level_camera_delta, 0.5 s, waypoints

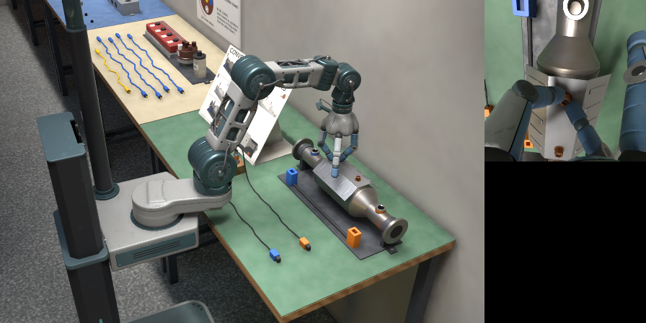R 291 965 1417, -1 100 -5, 98 0 -19, 8, tips 0 -13 157, 103 0 154, 0 14 157, -101 0 154. Base. Camera 1118, 0 57 82, 100 0 0

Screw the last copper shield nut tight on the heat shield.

R500501499506500499492t500529479i499500500m500458463r501500501 B500500500
